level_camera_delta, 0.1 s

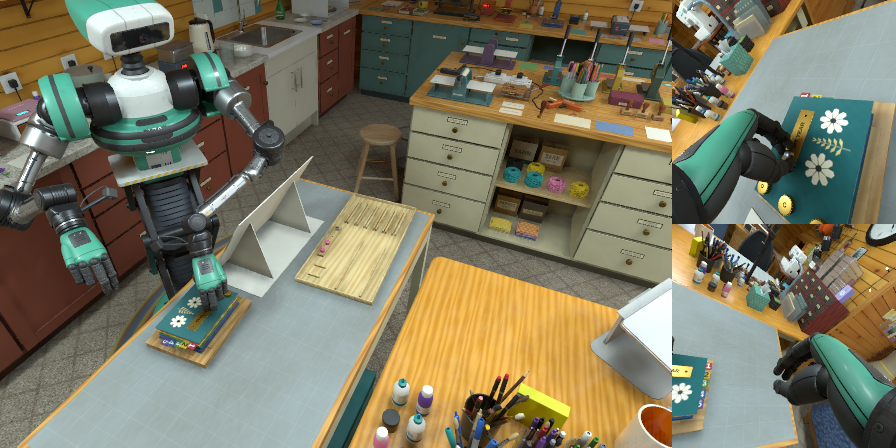R -494 699 674, 15 97 -20, 64 -25 -73, 4, tips 15 37 124, 23 56 126, 6 56 126, -10 40 66, -21 39 60. L -337 897 800, -3 100 0, -45 -1 89, 10, tips 15 -34 124, 24 -59 125, 7 -59 125, -10 -40 66, -22 -39 60. Base. Camera 977, 1 61 79, 100 -1 0

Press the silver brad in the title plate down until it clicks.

R500500500t500500500i500499500m500499500r500500500l500500500 L500501500500500500497t500501500i500504500m500499500r500500500l500500500 B500500500
